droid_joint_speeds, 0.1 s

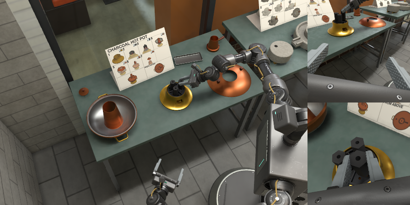R joints 52 74 -52 119 -44 -39 -70, 590 -442 159, 83 0 -56, -1 -100 0, 28. L joints 69 47 -69 92 -39 46 -135, 542 132 207, -12 -97 -20, -97 16 -18, 110. Torso joints 621. Base. Camera 436 681 1623, 16 -53 -83, -97 -23 -4

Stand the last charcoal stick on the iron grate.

[-0.01, 0.00, 0.00, -0.01, 0.01, 0.01, -0.01, 1.00, 0.00, 0.00, 0.00, 0.00, 0.00, 0.00, 0.00, 0.00, 0.000, 0.000, 0.000, 0.00]
